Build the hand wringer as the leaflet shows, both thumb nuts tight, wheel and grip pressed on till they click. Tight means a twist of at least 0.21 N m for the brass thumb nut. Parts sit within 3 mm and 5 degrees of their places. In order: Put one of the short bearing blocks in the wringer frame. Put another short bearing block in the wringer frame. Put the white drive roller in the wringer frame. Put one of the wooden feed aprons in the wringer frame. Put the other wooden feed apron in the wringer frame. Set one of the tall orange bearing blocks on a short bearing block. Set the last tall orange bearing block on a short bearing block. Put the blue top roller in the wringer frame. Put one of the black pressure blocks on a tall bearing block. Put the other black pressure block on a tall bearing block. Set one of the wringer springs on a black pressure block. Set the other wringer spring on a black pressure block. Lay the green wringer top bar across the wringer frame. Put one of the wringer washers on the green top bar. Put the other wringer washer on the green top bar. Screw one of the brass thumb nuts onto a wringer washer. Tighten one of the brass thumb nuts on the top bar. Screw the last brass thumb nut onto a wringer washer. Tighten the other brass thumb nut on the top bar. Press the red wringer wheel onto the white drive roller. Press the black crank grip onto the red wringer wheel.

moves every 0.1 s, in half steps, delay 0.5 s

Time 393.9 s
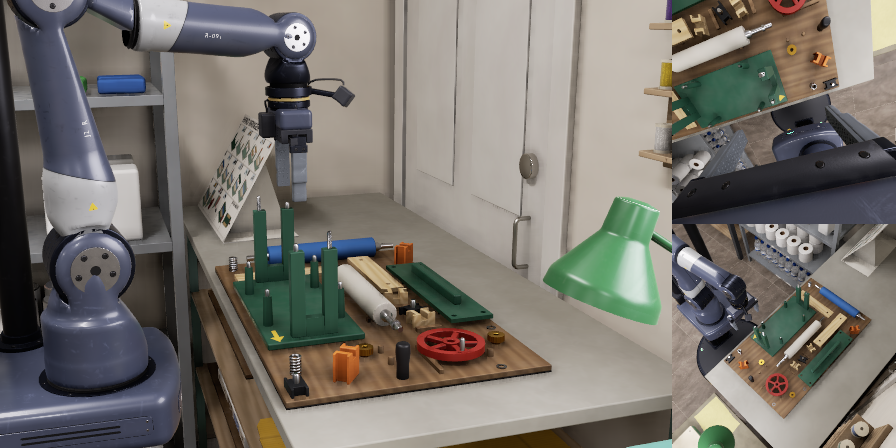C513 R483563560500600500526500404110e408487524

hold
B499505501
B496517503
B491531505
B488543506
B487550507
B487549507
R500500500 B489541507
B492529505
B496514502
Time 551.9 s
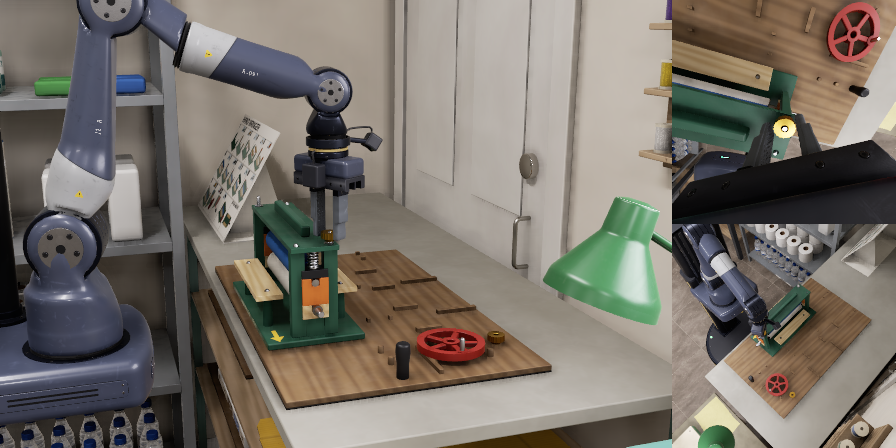C513 R497583570500600501582500443032e420490558

R498500499500390500500
R498500499500398500500
R498498499500438500500
R500498500500478500500
hold
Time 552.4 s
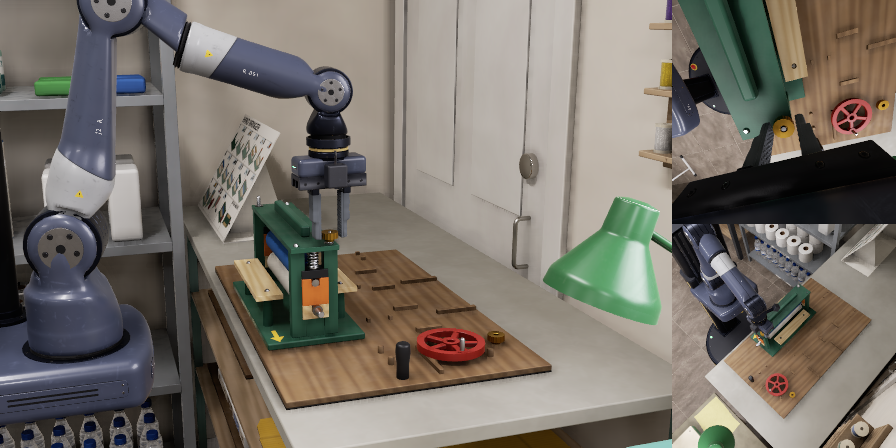C513 R497583570500600500590500543032e420490558

hold
R499500497500502500488
hold
hold
hold
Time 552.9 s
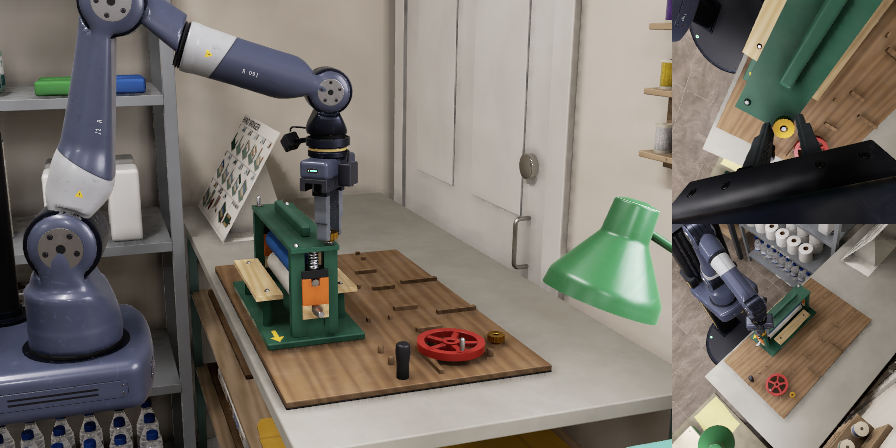C513 R497583570500600500541500591032e420490558

R500500500500508500500
R500500500500546500491
R500500500500588500500
R500500500500608500500
R500500500501612498500
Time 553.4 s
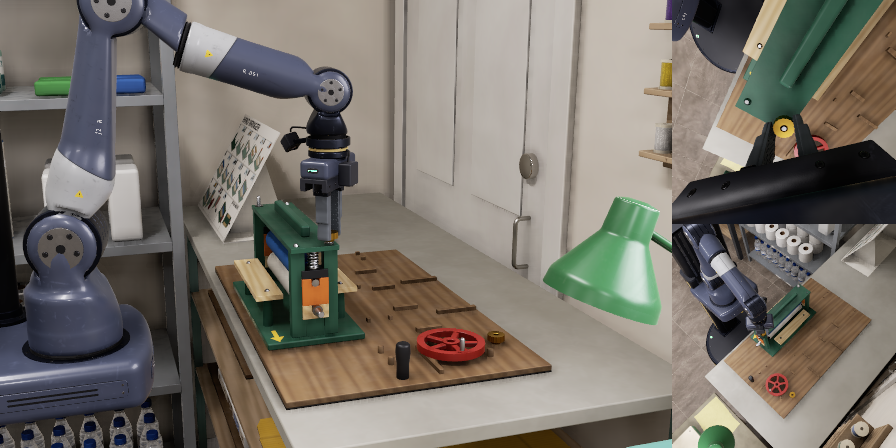C513 R497583570500600500541500591027e420490558

R500500500501610498500
R500500500500610500500
R500500500500612500500
R498500499500610500500
R498500499500610500500
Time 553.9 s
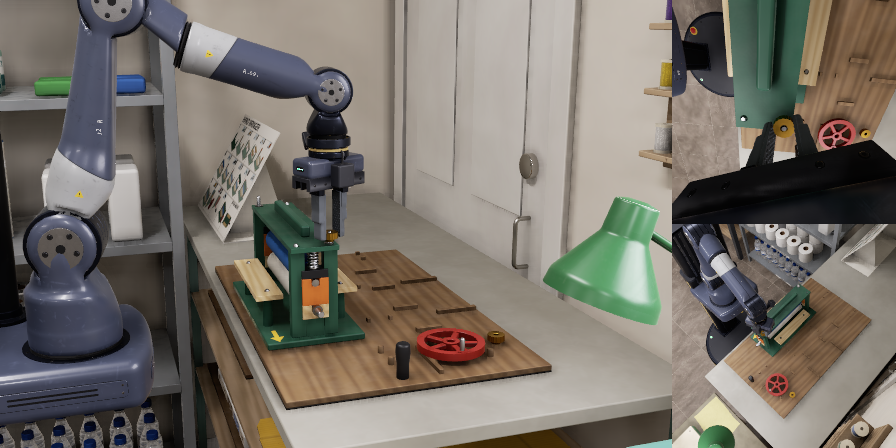C513 R497583570500600500584500555027e420490558

R498500499501612498500
R498500499501610498500
R498500499500612500500
R498500499500610500500
R498500499500612500500
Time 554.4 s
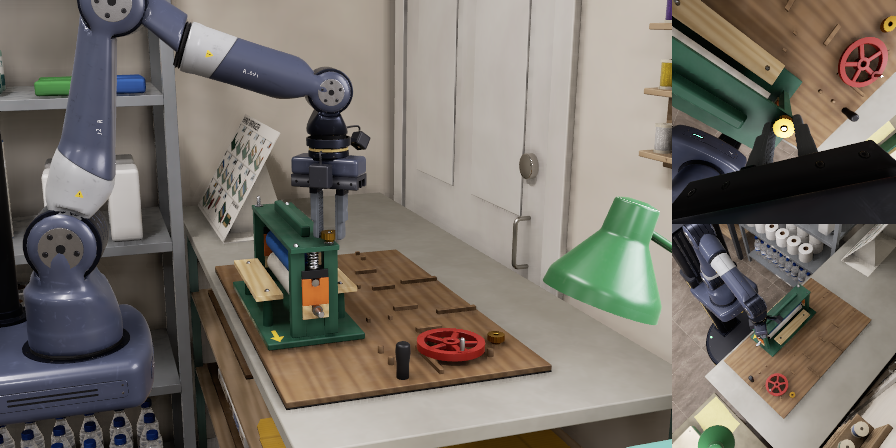C513 R497583570500600500589500455027e420490558

R498500499500612500500
R498500499500612500500
R498500499500612500500
R500500500500608500500
R500500500500610500500
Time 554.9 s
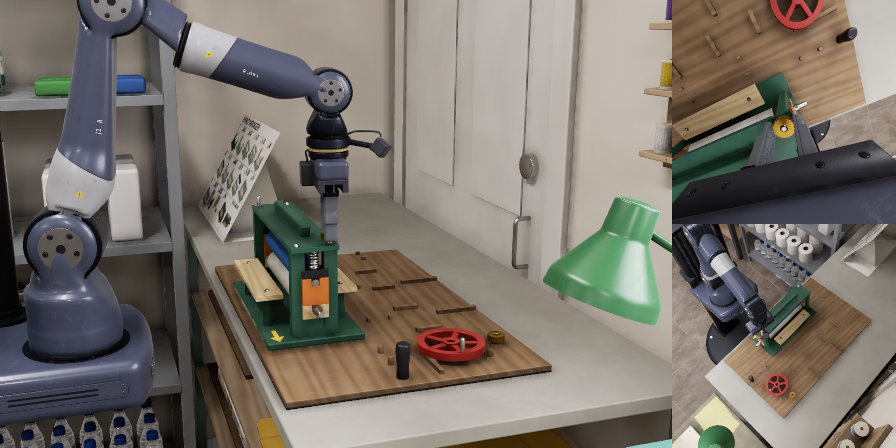C513 R497583570500600500505500400027e420490558

R500500500500612500500
R500500500500610500500
R500500500500612500500
R500500500500610500500
R500500500500610500500
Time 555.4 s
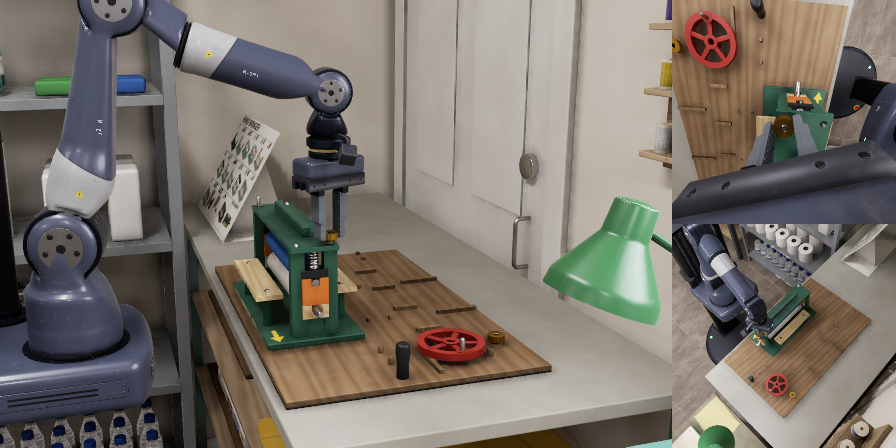C513 R497584570500600500415500447027e420490558

R500500500500610500500
R500500500500604500500
R500500500500566500500
hold
hold
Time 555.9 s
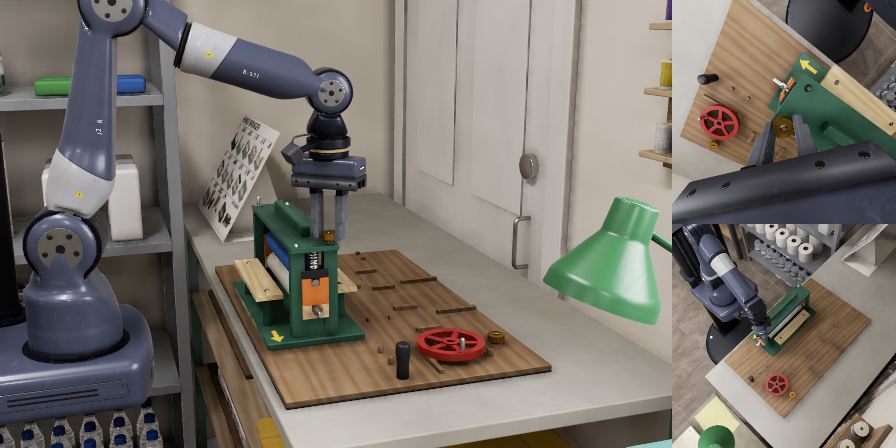C513 R497584570500600500412500548027e421490558

hold
R500500500500500500510
R500500500500500500506
hold
hold
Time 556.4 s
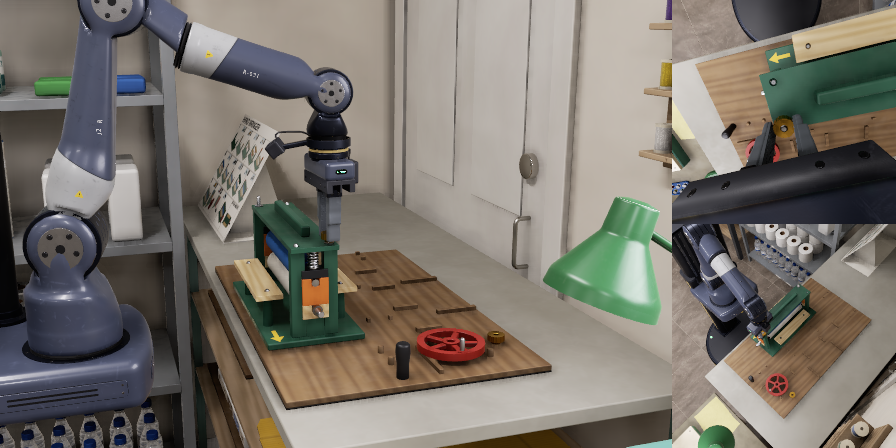C513 R497584570500600500464500593027e421490558

R498498499500474500500
R498498499500430500500
R498500499501400498500
R498500499501392498500
R499498497500390500500
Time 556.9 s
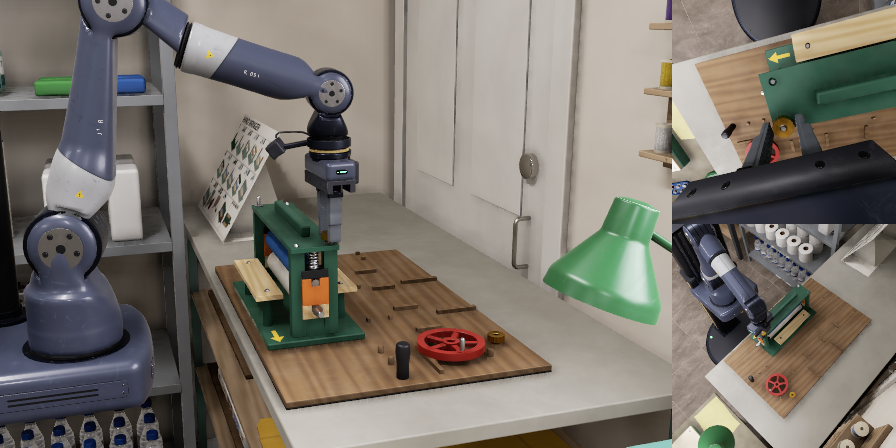C513 R497584570500600500464500593033e421490558

R501498498500388500500
R500500500500388500500
R498500499500390500500
R498500499500390500500
R499500497500390500500
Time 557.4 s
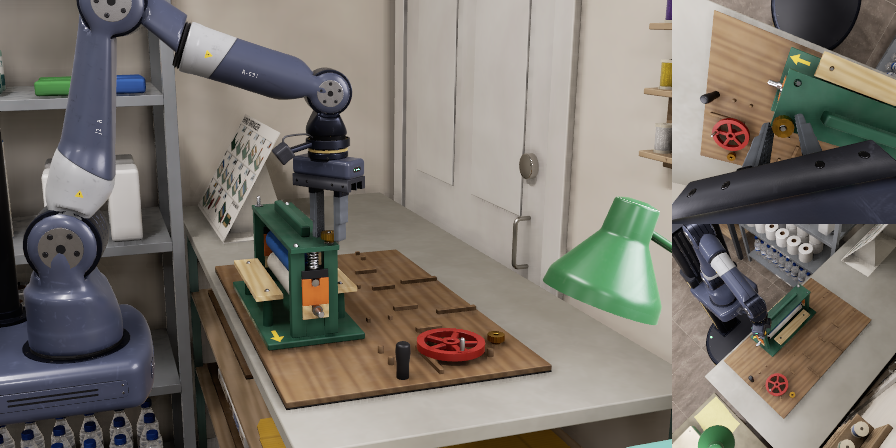C513 R497584570500600500414500552033e420490558

R501500498500390500500
R500498500500388500500
R498498499500388500500
R498500499500388500500
R499500497500390500500
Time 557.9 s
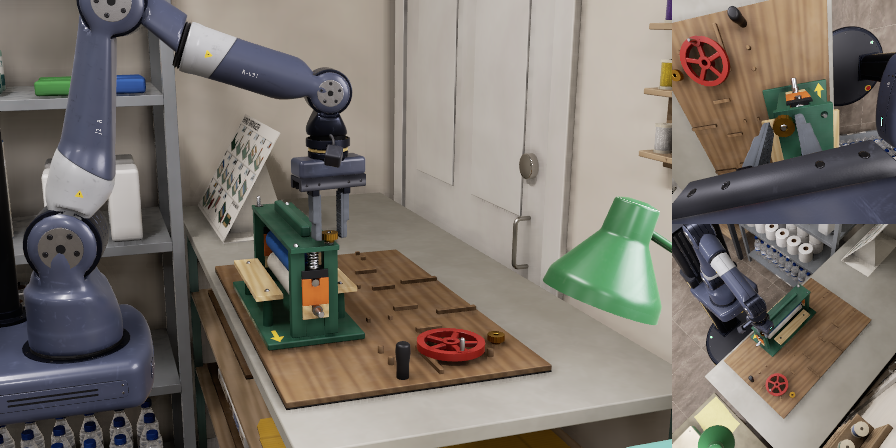C513 R497584570500600500413500450033e420490558

R500500500500390500500
R500498500500390500500
R498498499498390499500
R499500497498388499500
R498500499500390500500
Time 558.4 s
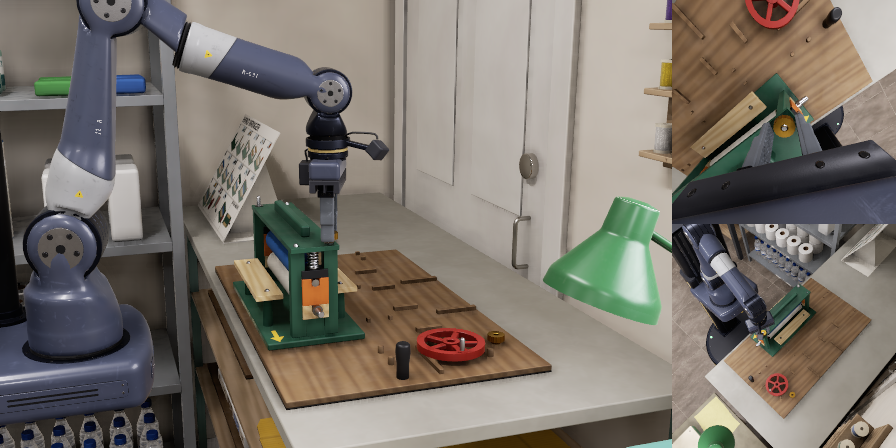C513 R497584570500600500511500401033e420490558

R500500500500388500500
R501498498500390500500
R499498497500390500500
R498500499500390500500
R498500499500390500500
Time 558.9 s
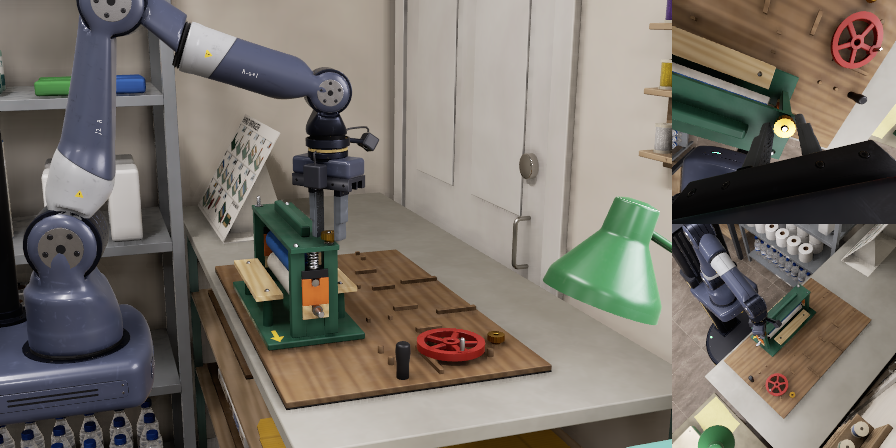C513 R497584570500600500587500451033e420490558

R500500500500390500500
R501498498500414500500
R499498497500460500500
R498500499
hold
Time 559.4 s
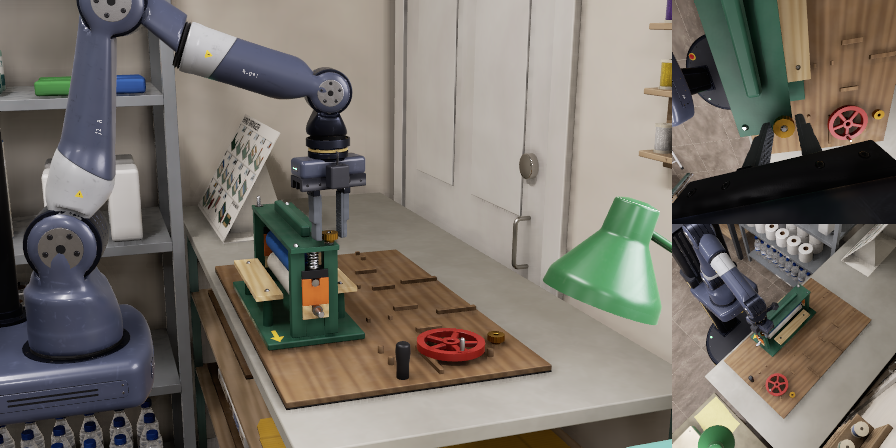C513 R497584570500600500585500552033e420490558

hold
R499498497500500500488
hold
R500500500
hold
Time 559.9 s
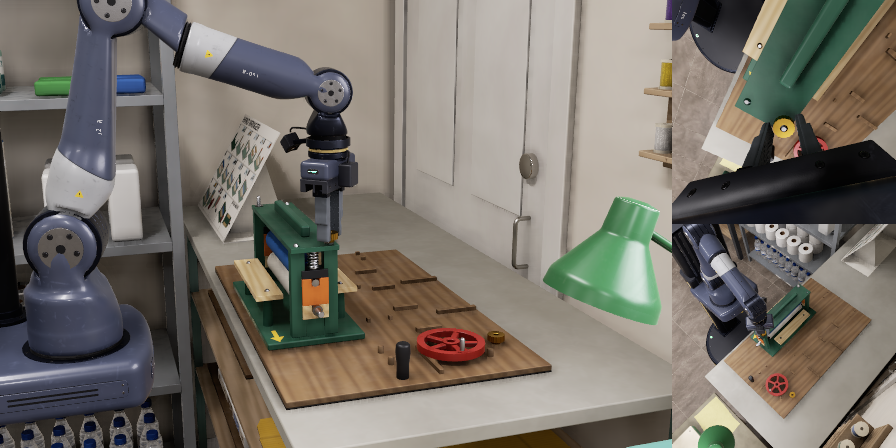C513 R497584570500600500540500591033e420490558

R500500500500526500492
R500500500500570500500
R500500500500600500500
R500500500500612500500
R500500500500612500500
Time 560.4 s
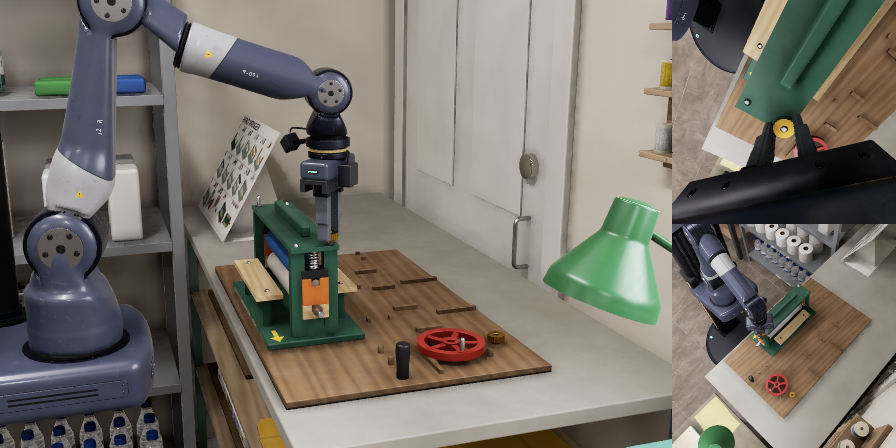C513 R497584570500600500541500591026e420490558

R500500500500610500500
R498500499500610500500
R498500499500612500500
R498500499500610500500
R498500499500610500500
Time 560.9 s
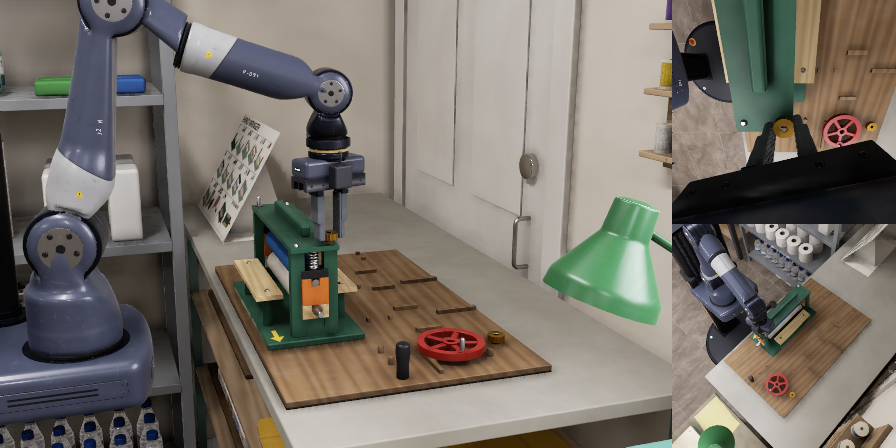C513 R497584570500600500589500546026e420490558

R498500499500610500500
R498500499500612500500
R498500499500608500500
R498500499500612500500
R498500499500610500500
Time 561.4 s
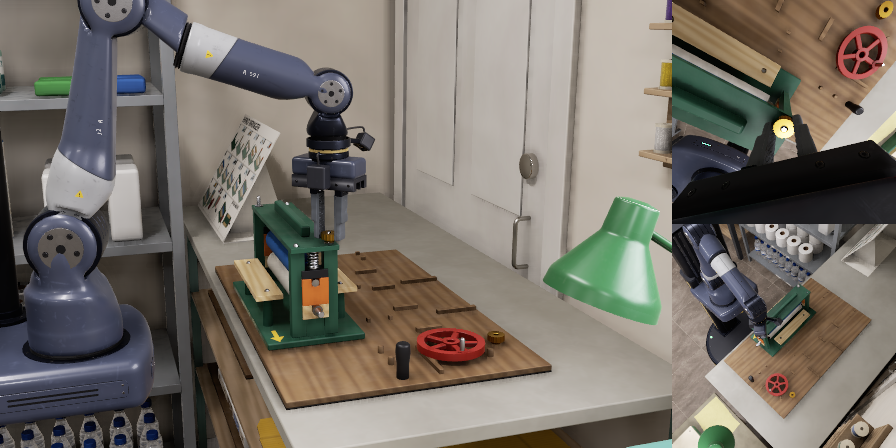C513 R497584570500600500584500445026e420490558

R497500501500610500500
R497500501500612500500
R497500501500610500500
R497500501500610500500
R497500501500612500500
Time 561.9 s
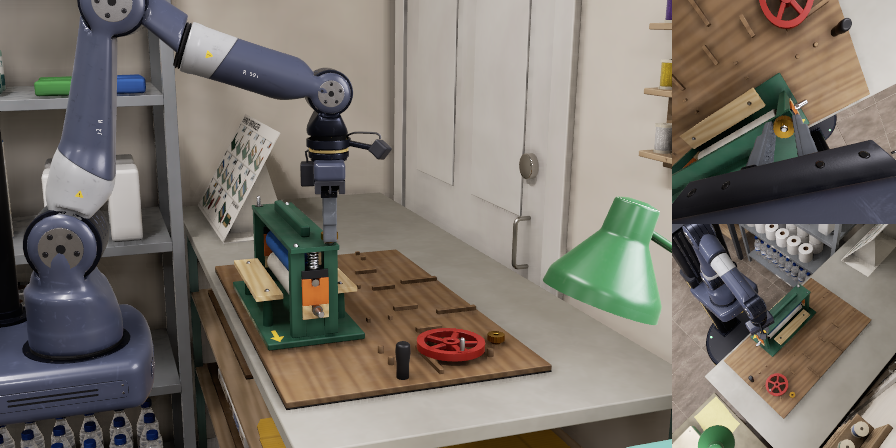C513 R497584570500600500493500400026e420490558

R497500501500608500500
R499500502500610500500
R499500502500610500500
R499500502500612500500
R499500502500610500500
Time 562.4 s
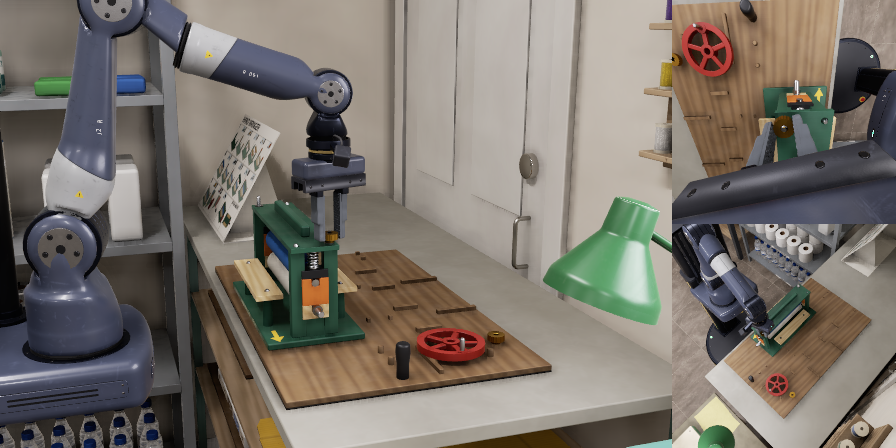C513 R497584569500600500410500457026e420490558

R499500502500610500500
R499500502500586500500
R500500500500542500500
R500500500500510500500
hold
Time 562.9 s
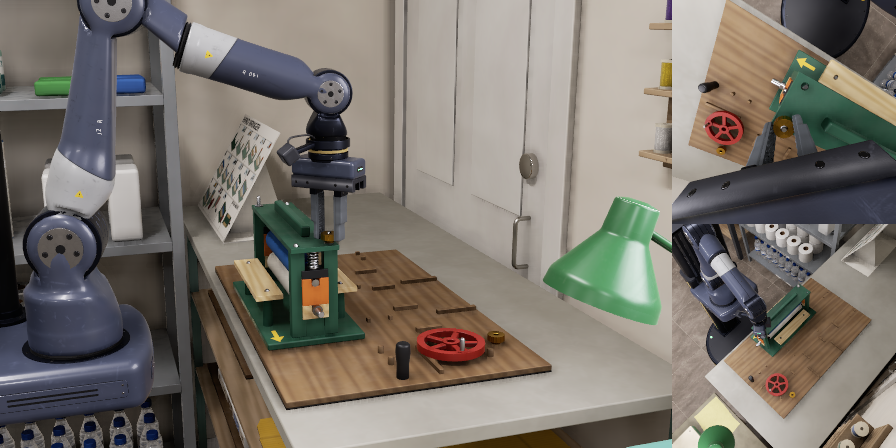C513 R497584570500600500418500557026e420490558

hold
R500500500500500500510
R500500500500500500507
hold
hold
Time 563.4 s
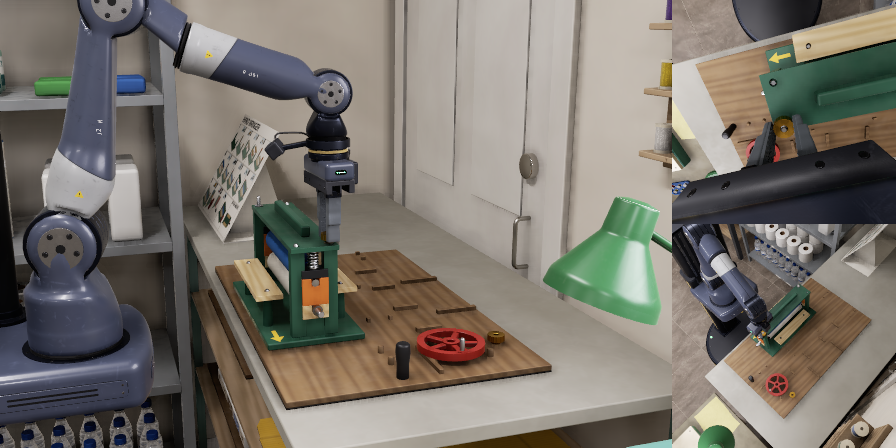C513 R497584570500600500465500594026e420490558

R498498499500474500500
R498498499500430500500
R500498500500400500500
R500500500500390500500
R499500497500390500500
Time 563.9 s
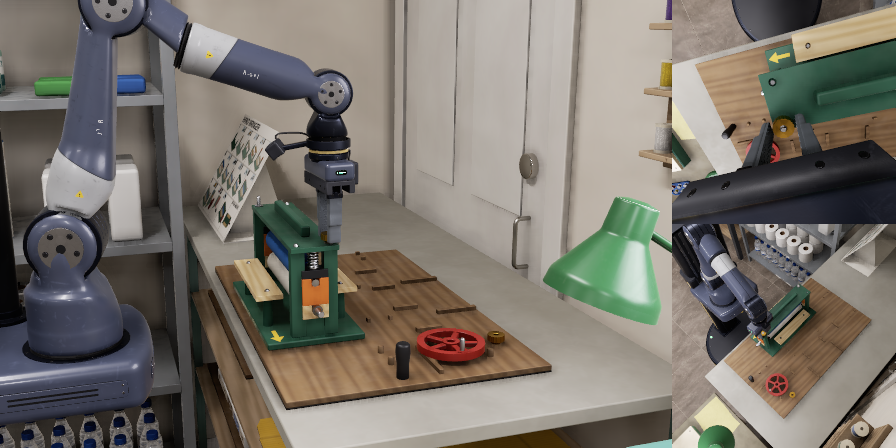C513 R497584570500600500465500594033e421490558

R499500497500390500500
R498498499500390500500
R500498500500390500500
R500500500500388500500
R499500497500390500500
